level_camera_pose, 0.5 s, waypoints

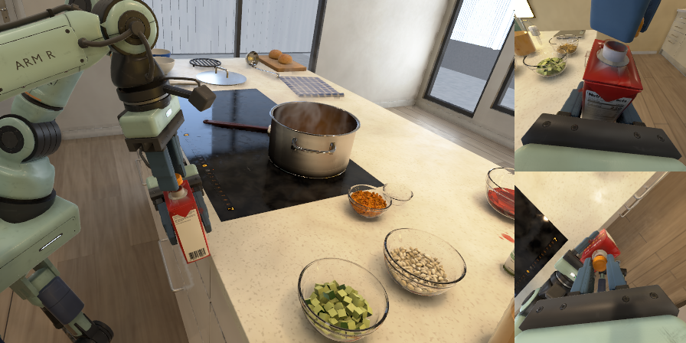R -113 289 449, 20 98 3, -14 6 -99, 26. L -88 395 447, 41 32 -85, -91 20 -36, 51. Camera 479, 4 51 86, 100 -8 0
R472572362520598503486506401026 L478599362541532415409520464051

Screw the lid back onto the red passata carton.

R472574363520598503486506401000 L478599362541532415409520464045
